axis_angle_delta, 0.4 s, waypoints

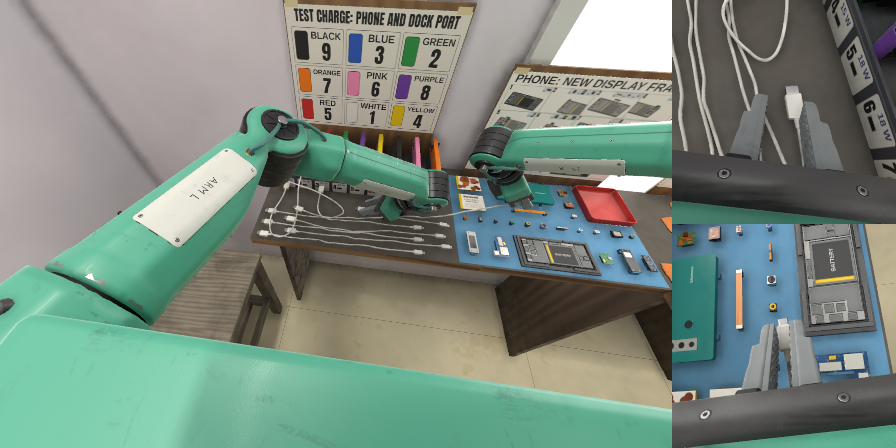R 625 -393 129, 5 -70 -71, -100 -6 -1, 11. L 629 -12 39, 25 66 -71, 93 -36 0, 28. Base. Camera 129 8 632, 58 8 -81, 14 -99 0

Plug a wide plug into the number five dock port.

right position: 0.0 0.1 0.0; rotation: -0.95 -0.23 0.23 0.1; gripper: 0.0
left position: 0.0 0.2 0.0; rotation: -0.65 -0.43 -0.63 0.2
base: 0.0 0.0 0.0
